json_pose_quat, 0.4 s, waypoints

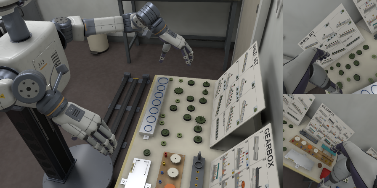R 461 -320 335, 0 0 -100, 100 0 0, 96, tips 15 -12 123, 21 106 124, 4 106 125, -13 107 122, -28 104 102. L 601 174 266, 0 0 -100, -100 0 0, 96, tips 15 12 123, 21 -106 124, 4 -106 125, -13 -107 122, -28 -104 102. Base. Camera 748 -680 872, -26 70 -67, 96 26 -9
{"right": {"position": [0.461, -0.320, 0.335], "rotation": [0.002, -0.707, -0.707, -0.001], "gripper": 0.096, "thumb": [0.015, -0.012, 0.123], "index": [0.021, 0.106, 0.124], "middle": [0.004, 0.106, 0.125], "ring": [-0.013, 0.107, 0.122], "little": [-0.028, 0.104, 0.102]}, "left": {"position": [0.601, 0.174, 0.266], "rotation": [0.000, -0.707, 0.707, 0.001], "gripper": 0.096, "thumb": [0.015, 0.012, 0.123], "index": [0.021, -0.106, 0.124], "middle": [0.004, -0.106, 0.125], "ring": [-0.013, -0.107, 0.122], "little": [-0.028, -0.104, 0.102]}, "base": [0.000, 0.000, 0.000]}

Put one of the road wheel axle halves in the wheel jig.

{"right": {"position": [0.460, -0.318, 0.336], "rotation": [0.000, -0.707, -0.707, 0.000]}, "left": {"position": [0.600, 0.176, 0.267], "rotation": [0.000, -0.707, 0.707, 0.000]}, "base": [0.000, -0.026, 0.000]}
